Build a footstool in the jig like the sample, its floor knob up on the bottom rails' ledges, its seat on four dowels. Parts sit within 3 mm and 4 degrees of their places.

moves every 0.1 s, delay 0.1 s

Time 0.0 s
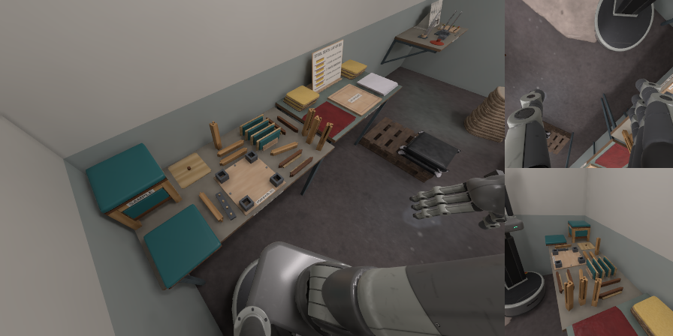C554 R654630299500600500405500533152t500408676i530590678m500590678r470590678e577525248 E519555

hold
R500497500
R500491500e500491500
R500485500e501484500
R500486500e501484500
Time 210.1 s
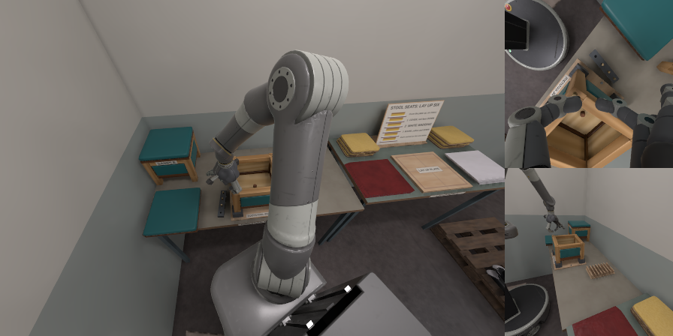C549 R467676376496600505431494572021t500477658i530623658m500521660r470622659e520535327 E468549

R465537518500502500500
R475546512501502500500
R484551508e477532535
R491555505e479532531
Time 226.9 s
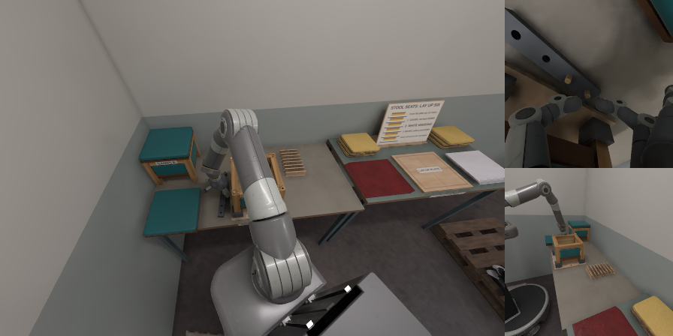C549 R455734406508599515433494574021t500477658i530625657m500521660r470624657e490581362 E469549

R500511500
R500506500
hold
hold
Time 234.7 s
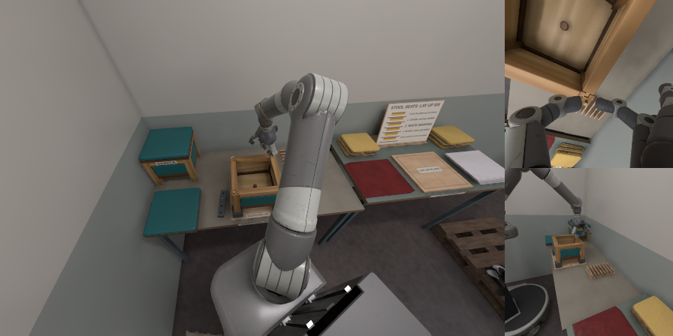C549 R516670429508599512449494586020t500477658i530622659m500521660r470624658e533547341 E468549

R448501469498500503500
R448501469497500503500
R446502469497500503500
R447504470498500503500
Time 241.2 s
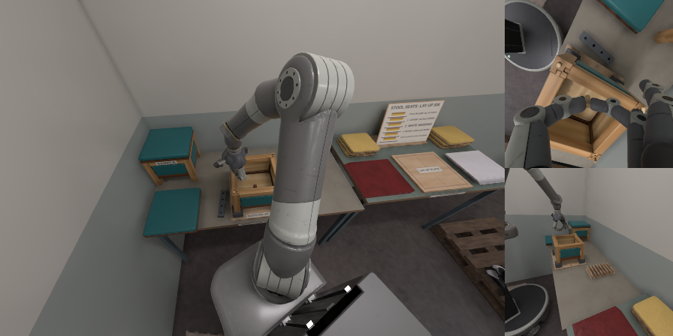C549 R487668388496600506441493581003t500484656i530595676m500511659r470595676e529532320 E468549

R563501488499494500500
R562502489499495500500
R562502488499495499500e521497483
R561503489499494499500
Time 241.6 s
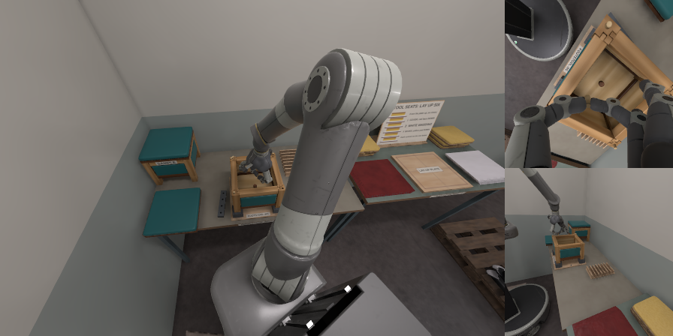C549 R515668383495600505434493575003t500484656i530595676m500511659r470595676e538530310 E468549

R560507489500494499500
R547513491500496499500
R526520494
R510518498499499499500
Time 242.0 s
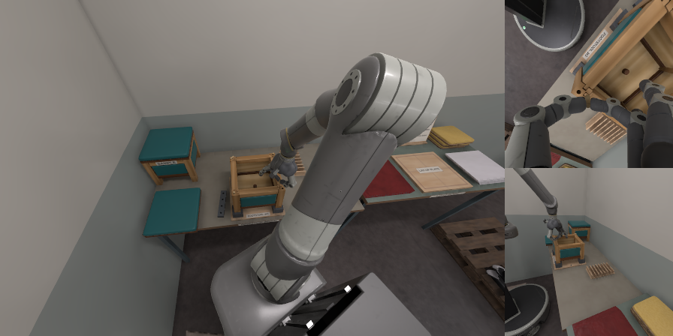C549 R537673378495600505429493570003t500484657i530595676m500511659r470595676e547532309 E468549

R502509500
R500501500
hold
hold
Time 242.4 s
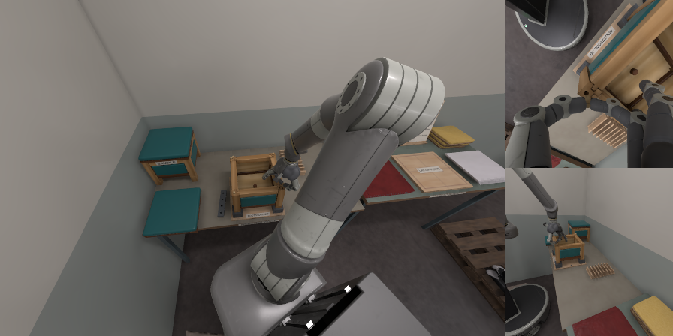C549 R539676378496600504428494570003t500484657i530595676m500511659r470595676e548533311 E468549

R500505499501500500500
R501509498
R501508498
R500505500
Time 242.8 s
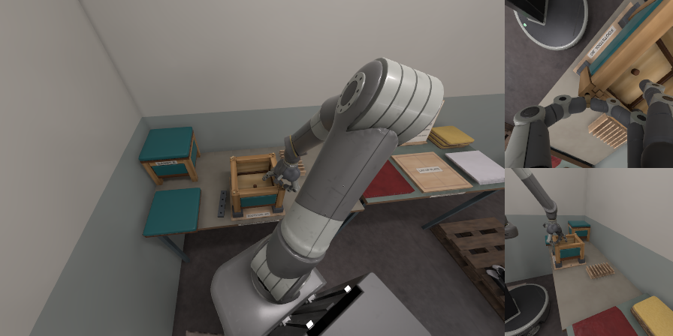C549 R539679377496600505428494569003t500484657i530595676m500511659r470595676e549533312 E468549

R500503501
R501502501
R501502501
R500504500
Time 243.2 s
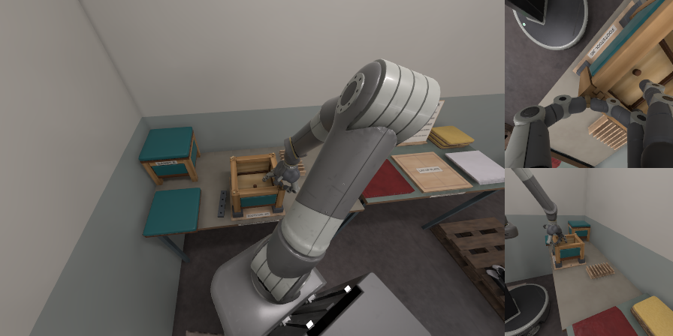C549 R539680378496600505428494570003t500484656i530595676m500511659r470595676e549534313 E468549

R500505500
R500505500
R500503500
hold
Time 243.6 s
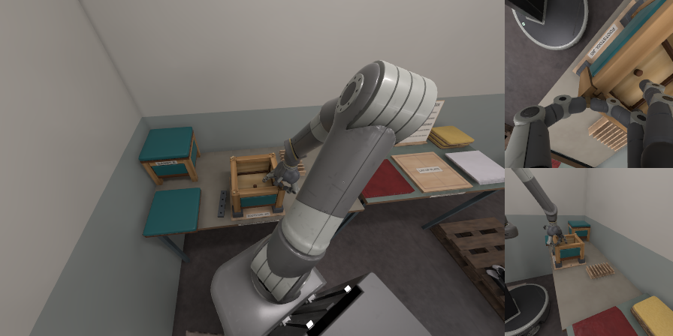C549 R539682378496600505428494569003t500484656i530595676m500511659r470595676e550535314 E468549

hold
Rt500513493i500499500m500480488
R500499500t500504498i500499500m500492497
Rt500499500i500501500m500500501
Rt500498500i500501500m500502500
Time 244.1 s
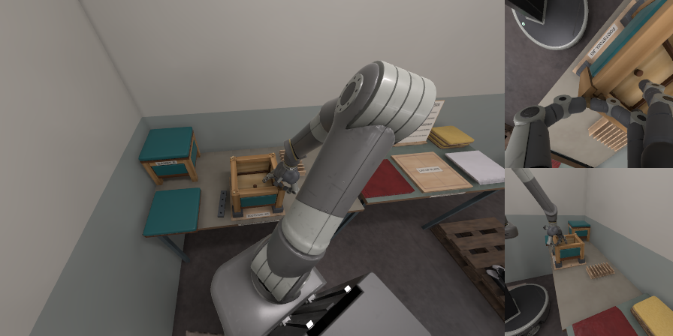C549 R539682378496600505428494569004t500484657i530594676m500511660r470595676e550535314 E468549

Rt500497499m500503499
R500498500t500496499m500503499
R500492500t500493501i500514492m500508500r500514492
R499485500t500495501i500517491r500519489
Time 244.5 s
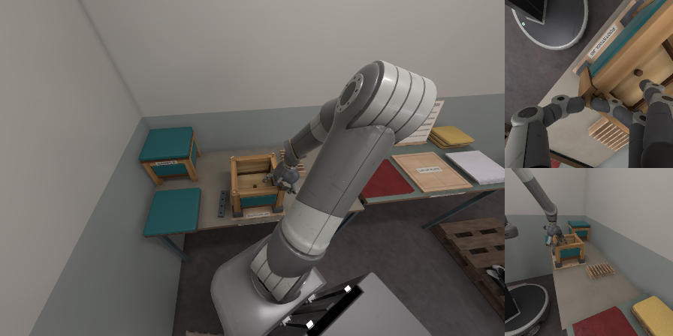C549 R539681377496600505428494570011t500480656i530596676m500515659r470595676e549534313 E468549

R494477504t500498501i500517490m500505500r500520488
R487474509501500499500i500516489r500517488
R472483520502499498500i500512491r500512491
R458495531503499497500i500509492
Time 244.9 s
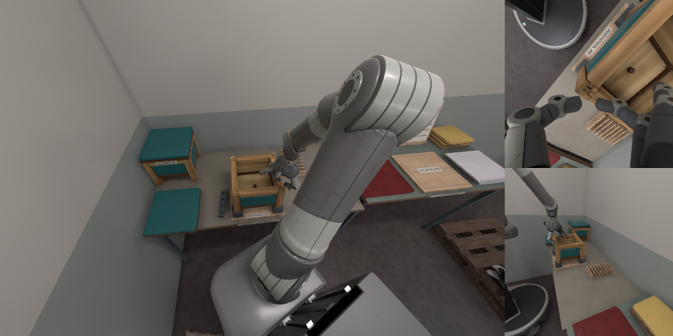C549 R535672381497600507428493569020t500477657i530617663m500521659r470618662e543531310 E468549

R453502536504499496500i500505496m500500501r500504496e485508528
R453504536505499495500i500504496e483510530
R453503535505498496500r500501499
R452503535505498496500
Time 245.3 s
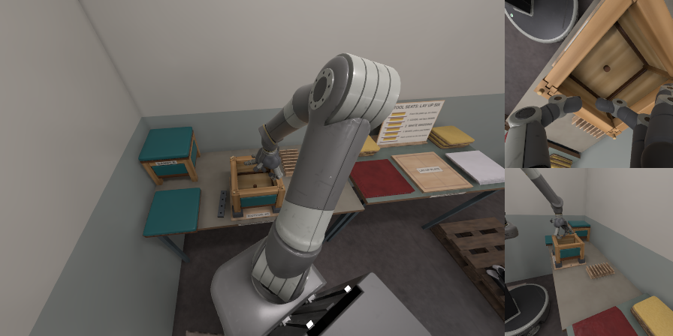C549 R515672396503599512427494568020t500477657i530621660m500521660r470621661e536535323 E468549

R452504535505499496500r500503497
R452504535506499496500r500504496
R453504535506498496500
R453504535505498496500i500505496
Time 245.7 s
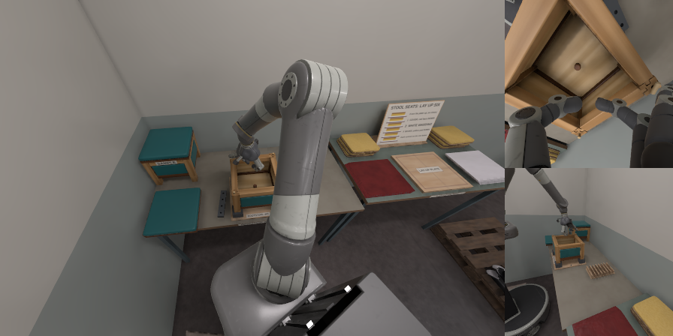C549 R494674412509598519425494566020t500477657i530622660m500521660r470621661e523542336 E468549

R454504534505498496500e470521525
R456504532505498496500i500503497e471521522
R466502525505499497500e476517517
R477501518504499498500
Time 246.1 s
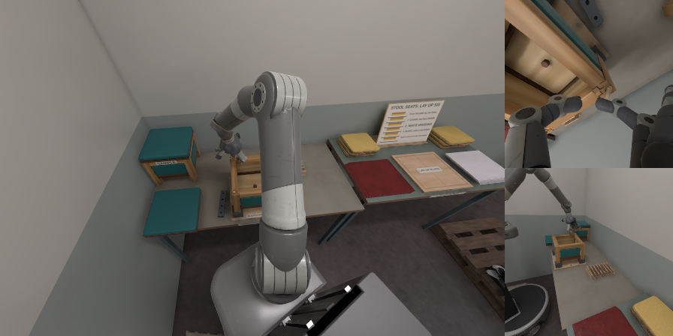C549 R475676426514596525423495564020t500477657i530625656m500521660r470621660e511551346 E468549

R489501509
hold
hold
R501499500
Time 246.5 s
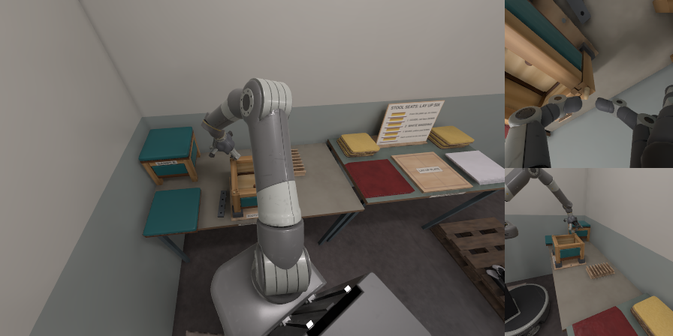C549 R470676430516595527423495563020t500477657i530625656m500521660r470621660e509553348 E468549

hold
hold
R500505500500502500500t500501500i500499501m500498499r500503497
R501510500500504500500t500504499i500495504m500493497r500501499
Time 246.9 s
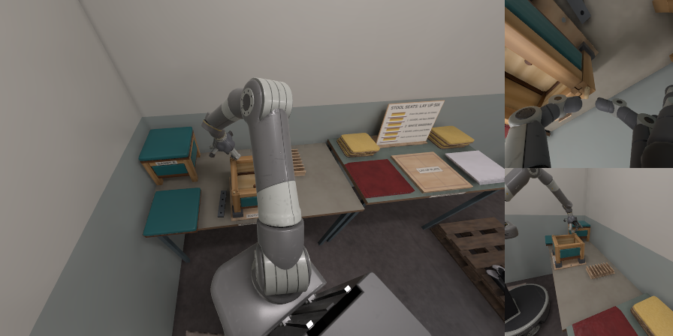C549 R470677430516595527424494564020t500477657i530625656m500520660r470621660e508553348 E468549

R500512500500504500500t500501500i500499501m500497499r500504497
R500510500t500505498i500496504m500493497r500502499
R500508500t500501500i500502499m500499500r500504496
R500506500t500503499i500496503m500495498r500499501
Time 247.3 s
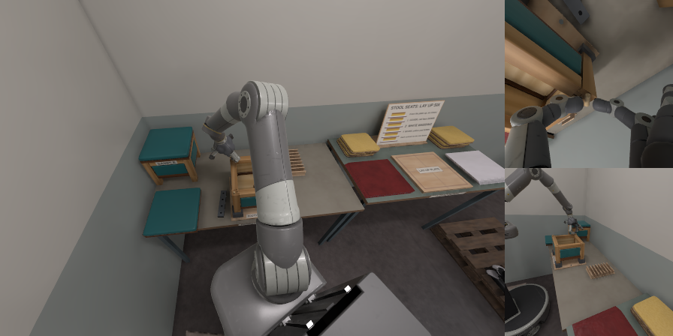C549 R470681430517595526426494567010t500481657i530623659m500514658r470622659e507555350 E468549

R500504500t500499501i500502498m500504502r500503497
R500503500t500499501i500504496
Ri500505496r500504496
Ri500505496r500504496
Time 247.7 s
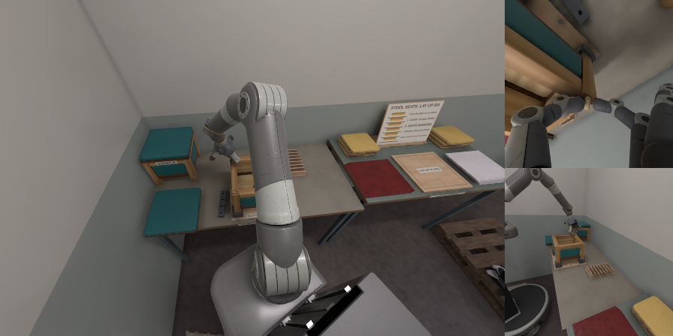C549 R470683430517595527426494567013t500481657i530621660m500517659r470622660e507556351 E468549

Ri500504496
Rt500498502i500502498r500503497
Rt500503502m500496501
R501500499t500504501
Rm500495500
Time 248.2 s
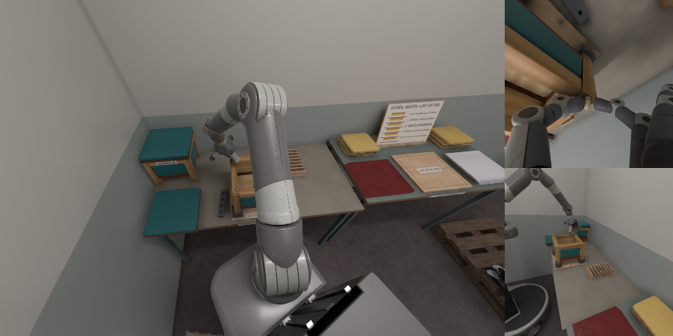C549 R470682430517595526426494567010t500483658i530622659m500516660r470620661e507556350 E468549

Rt500504500m500495499
Rm500495500
Rt500503500m500495500
Rt500501499i500502498m500495497
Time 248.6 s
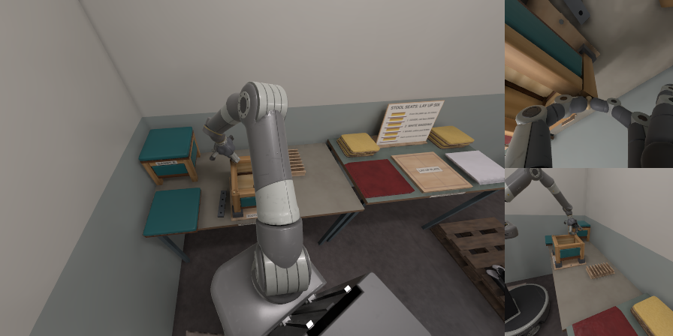C549 R471682430517595526426494567003t500485658i530622659m500512661r470620661e507556350 E468549

Ri500501499r500502498
Rt500503498i500499500m500494496r500501499
Rm500494497
Rt500504498i500500499r500501499
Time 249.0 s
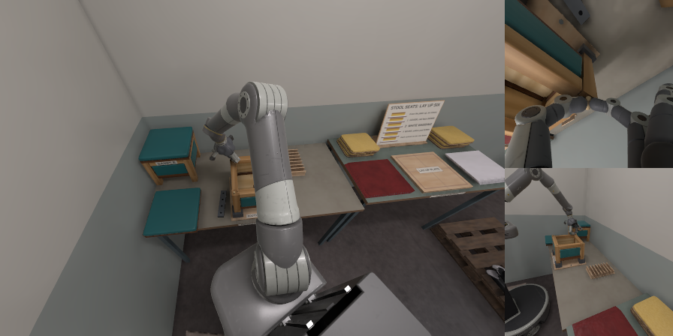C549 R470682430517595526426494567003t500485657i530617664m500511660r470618663e507556350 E468549

Rt500505498i500502498m500493497r500501499
R500499500i500502498m500492496r500500499
R500498500i500501499m500491496r500499500
R500496500t500506497i500501499m500490495r500499500
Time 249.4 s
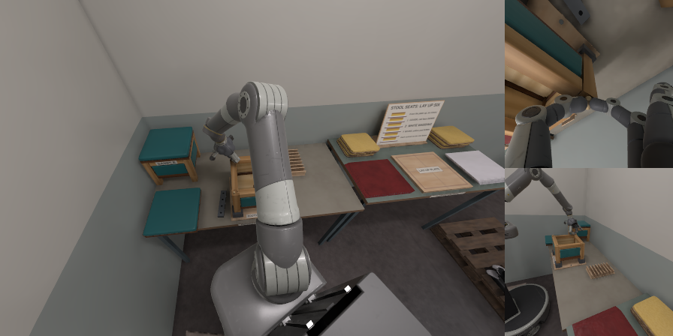C549 R471682430517595526426494567002t500485658i530613667m500511660r470613667e507555350 E468549

R500495500i500501499r500501500
R500493500t500507496i500501499m500489494r500501499
R500492500t500508496i500501500m500488493r500501499
Ri500501499m500487493r500497502
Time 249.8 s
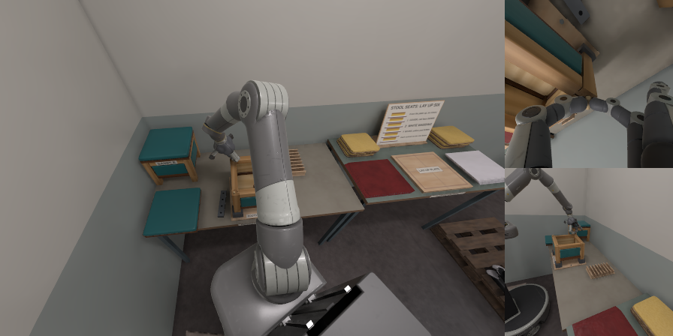C549 R470679430517595527426494567002t500485658i530610669m500511660r470612667e507554349 E468549

Rt500509495i500500499m500487492r500494504
Ri500497502m500486492r500493504
Ri500493504r500494503
Ri500492505r500495503
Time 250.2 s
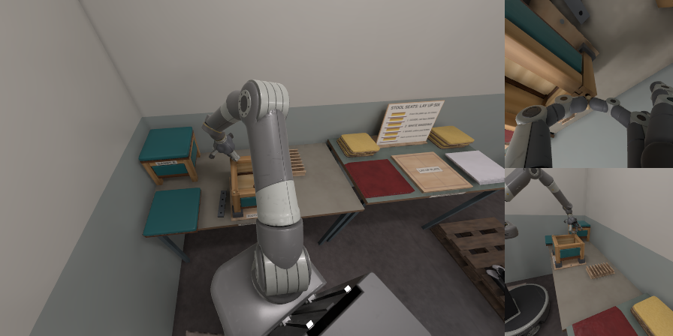C549 R470679430517595526426494567002t500486658i530608670m500511661r470605671e507554349 E468549

R501499501498501504500i500494503r500494503
R501498501495504510500i500495503r500493503
R503496501492507516500t500510494i500496502m500484490r500496502
R504495502489508521500t500511493i500496502m500482488r500496502
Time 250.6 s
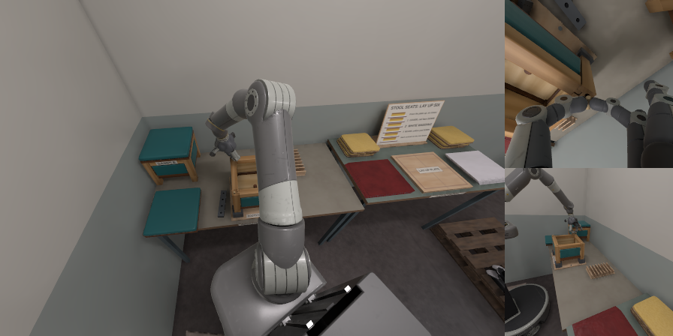C549 R471678430502598517432488573002t500486658i530600674m500511661r470598675e515555350 E468549

R504495502488509524500t500512493i500498501m500481488
R504496502488510525500t500513492i500499500m500480487r500499500
R503496502487510525500m500479487r500501499e555527510
R503497502487509525500i500501499m500478486r500504498
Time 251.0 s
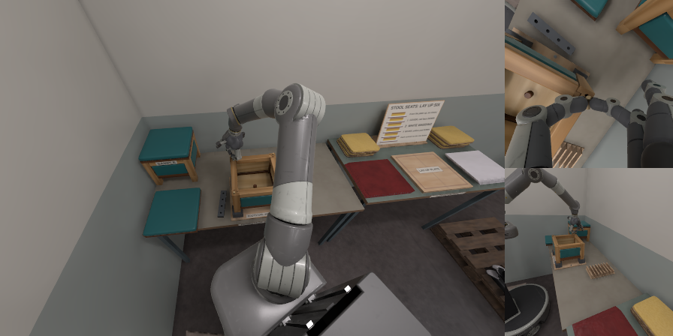C549 R471676430468595502449481584002t500486658i530598675m500511661r470597675e536562354 E468549

R504498502487509526500t500514491i500503498m500478485r500504498
R503498501487510526500m500477485
R503499501488510526500t500515490m500477484
R503500501488510525500
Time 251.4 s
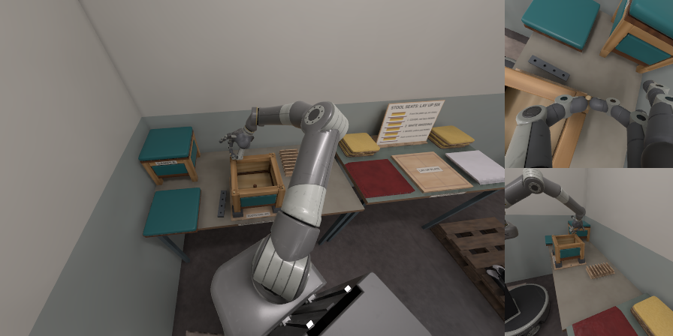C549 R471675430439579494467482592002t500486658i530601673m500511661r470600674e557578357 E468549

R503501501487510525500t500516490i500499501m500475483
R502502501487510525500
R502503500488509525500t500516489i500498501m500474482r500498501
R501502500489509524500t500517489i500498501m500473481
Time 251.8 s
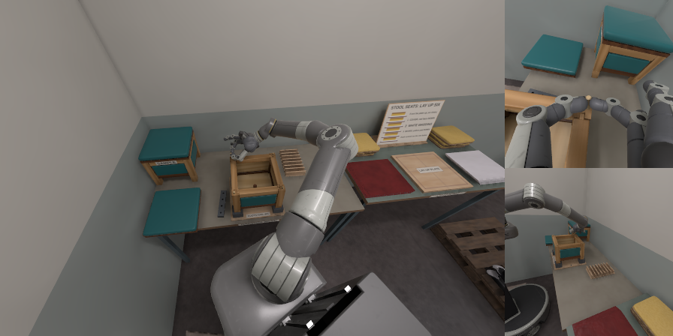C549 R472675431412547493487492599002t500486658i530599674m500511661r470600674e571598356 E468549

R501501500491508519500e523544493
R501501500493505514500t500517488i500498501m500472479r500498501
R500501499496503508500i500497501m500474481r500497502
Rt500513491i500494502m500478485r500494503
